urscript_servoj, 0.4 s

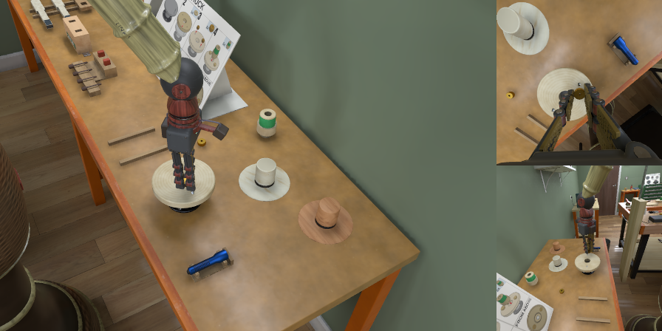R joints 29 29 20 97 0 33 -164, 534 -273 971, 0 0 -100, -71 -71 0, 22. Torso joints 333. Camera 208 -961 1790, 41 57 -71, 84 -54 5
servoj([0.5000, 0.5110, 0.3499, 1.6991, 0.0032, 0.5735, -2.8609])
rq_move(212)
set_torso([0.333])

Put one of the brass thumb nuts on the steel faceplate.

servoj([0.4985, 0.5158, 0.3565, 1.7012, -0.0001, 0.5587, -2.8818])
rq_move(231)
